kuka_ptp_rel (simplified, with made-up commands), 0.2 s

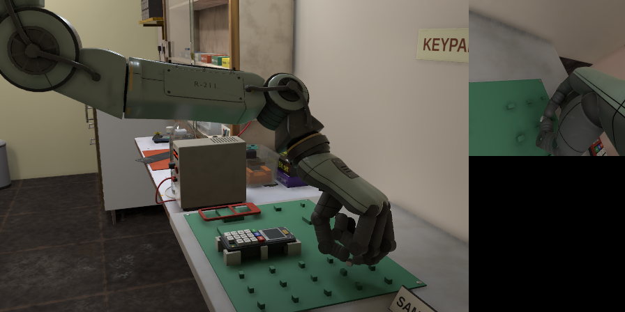R joints -11 11 72 -38 -66 58, 609 -13 19, -8 -15 -99, 77 -63 4, 0, tips 22 43 129, 25 67 131, 8 54 79, -13 51 70. Torso joints 826. Base. Camera 397 -592 342, 7 96 -26, 100 -8 -1

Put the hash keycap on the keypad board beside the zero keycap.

PTP_REL {A1 -1.41, A2 1.80, A3 -2.36, A4 -1.19, A5 -5.59, A6 7.86}
